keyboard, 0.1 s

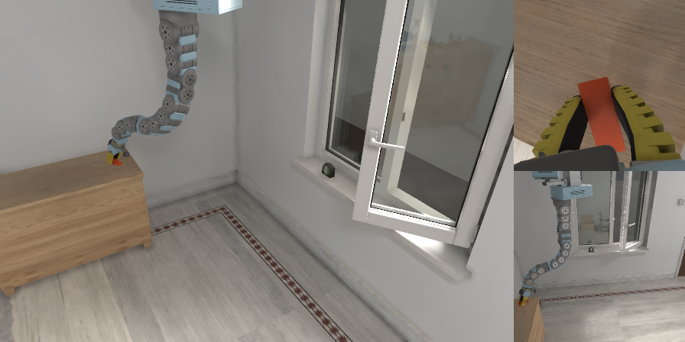R -801 1084 1972, -43 88 18, 42 1 91, 29. Base. Camera 1104, 0 50 86, 100 -1 0

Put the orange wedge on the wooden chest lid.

> a2 f5 x6
